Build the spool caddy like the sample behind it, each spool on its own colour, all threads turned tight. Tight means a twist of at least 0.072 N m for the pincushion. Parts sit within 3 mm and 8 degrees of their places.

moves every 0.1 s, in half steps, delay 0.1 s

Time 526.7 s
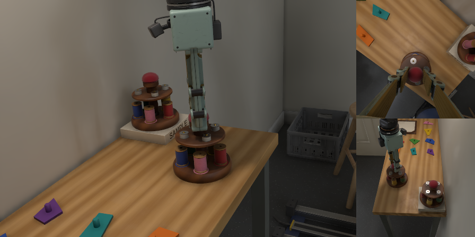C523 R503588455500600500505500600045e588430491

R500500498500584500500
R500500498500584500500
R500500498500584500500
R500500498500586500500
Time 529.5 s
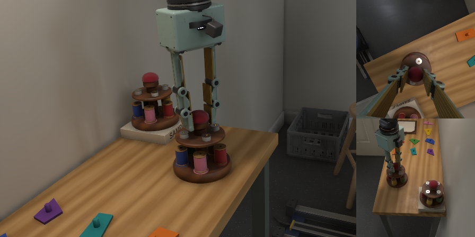C523 R503588455500600500409500459045e588430491

R498500500500584500500
R498500500500584500500
R498500500500584500500
R498500500500584500500
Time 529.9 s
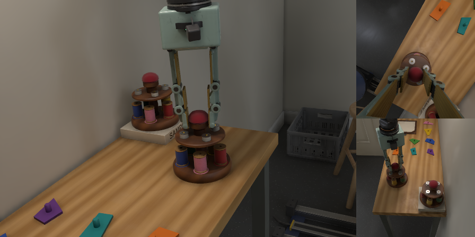C523 R503588455500600500402500518045e588430491

R498500500500584500500
R500500500500584500500
R500500500500582500500
R500500500500560500500
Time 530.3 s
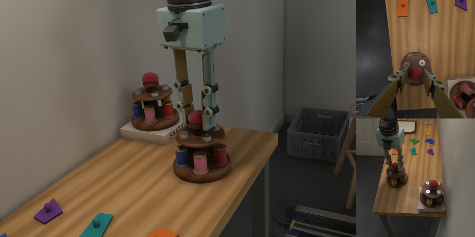C523 R503588455500600500429500571045e588430491

R500500500500528500500
hold
hold
R500500500500500500511
hold
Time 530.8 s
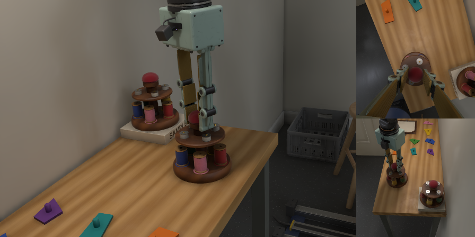C523 R503588455500600500444500583045e588430491

hold
hold
hold
hold
R500500500500490500500
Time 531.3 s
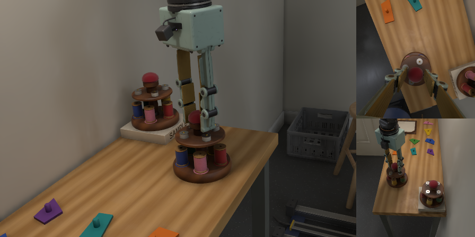C523 R503588455500600500444500583057e588430491

R500500500500458500500
R500500500500428500500
R500500500500414500500
R500500500500412500500
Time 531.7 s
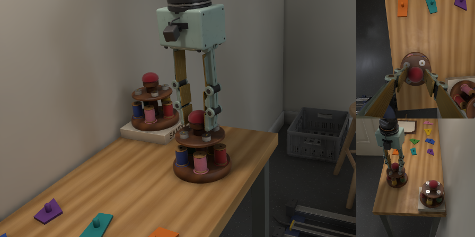C523 R503588455500600500420500559057e588430491

R500500500500412500500
R500500500500412500500
R500500500500414500500
R500500500500414500500
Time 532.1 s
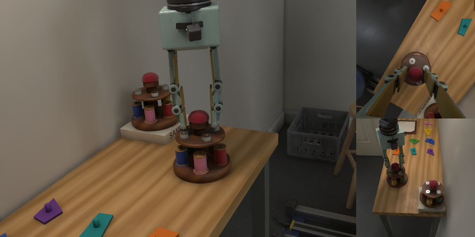C523 R503588455500600500400500501057e588430491

R500500500500414500500
R500500500500412500500
R500500500500412500500
R500500500500412500500
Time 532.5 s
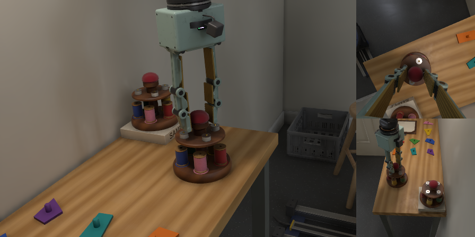C523 R503588455500600500419500442057e588430491

R500500500500414500500
R500500500500414500500
R500500500500414500500
R500500500500412500500
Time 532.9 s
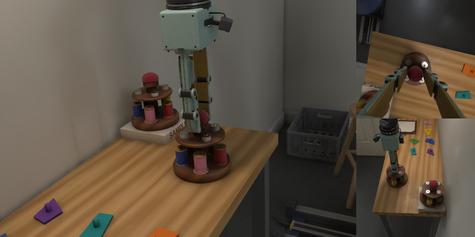C523 R503588455500600500468500405057e588430491

R500500500500412500500
R500500500500414500500
R500502500500414500500
R500500500500414500500
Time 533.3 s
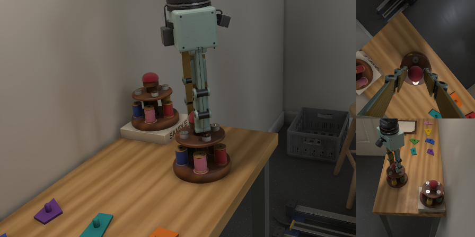C523 R503588455500600500529500404057e588430490

R500500500500412500500
R500500500500414500500
R500500500500438500500
R500500500500472500500
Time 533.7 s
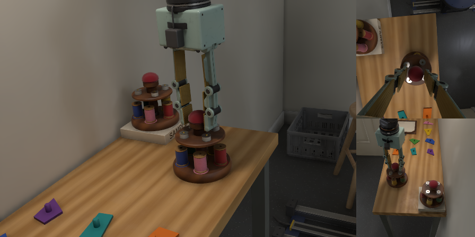C523 R503588455500600500579500438057e588430490

hold
R500500500500500500482
hold
hold
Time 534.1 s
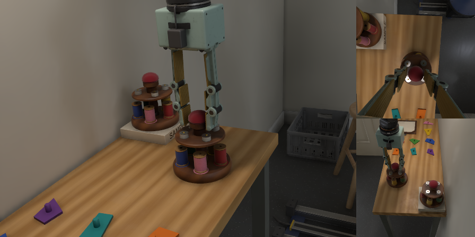C523 R503588455500600500583500444057e588430490

hold
hold
hold
R500500500500502500500
R500500500500526500490
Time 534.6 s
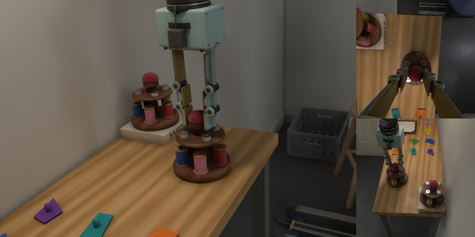C523 R503588455500600500583500444045e588430490

R500500500500558500500
R500500500500580500500
R500500500500586500500
R500500500500586500500
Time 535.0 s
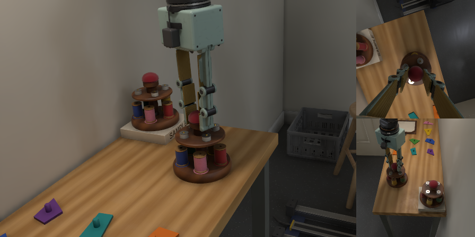C523 R503588455500600500552500415045e588430490

R500500500500586500500
R500502500500586500500
R500502500500586500500
R500502500500586500500
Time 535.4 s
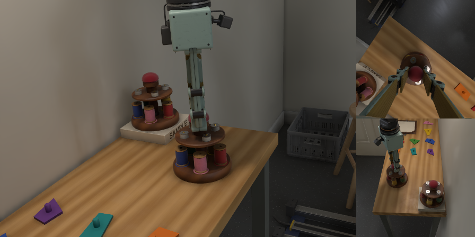C523 R503588455500600500493500400045e588430491

R500502498500588500500
R500502498500588500500
R500502498500586500500
R500502498500586500500
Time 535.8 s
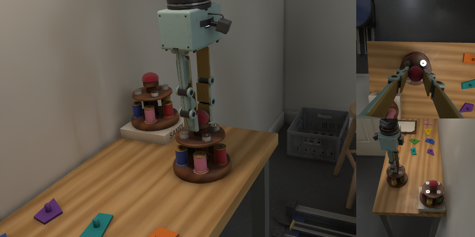C523 R503588455500600500436500423045e588430491

R500502498500586500500
R500502498500586500500
R500502498500586500500
R500502498500586500500
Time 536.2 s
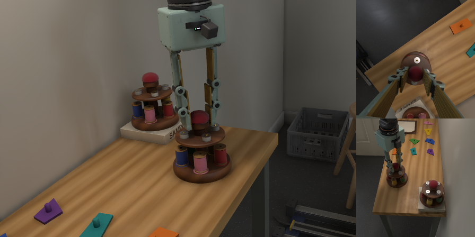C523 R503588455500600500403500474045e588430491

R500502498500586500500
R498502498500570498500
R498502498500538498500
hold
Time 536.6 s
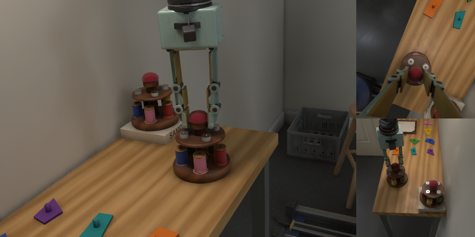C523 R503588455500600500403500525045e588430490

hold
R500500500500502500515
hold
hold
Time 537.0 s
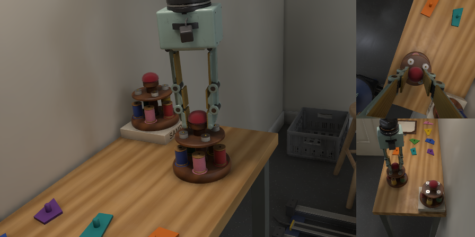C523 R503588455500600500404500527048e588430490

hold
R500498500
R500486500
R500472500
R500454500
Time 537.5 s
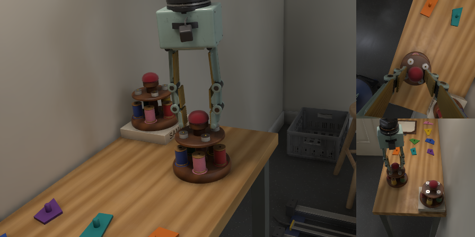C523 R503588455500600500404500528060e588430490

R502442502
R515434506
R530432513
R542428518
